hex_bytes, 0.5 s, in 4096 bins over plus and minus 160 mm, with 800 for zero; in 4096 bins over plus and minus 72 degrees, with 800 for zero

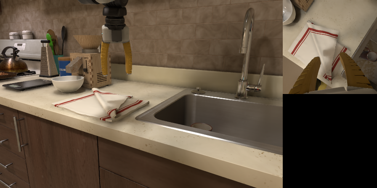R -89 112 734, -2 98 22, 98 -3 20, 67. Camera 1152, 0 25 97, 100 0 0

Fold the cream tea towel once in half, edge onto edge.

8B084A7F484978C77B66A
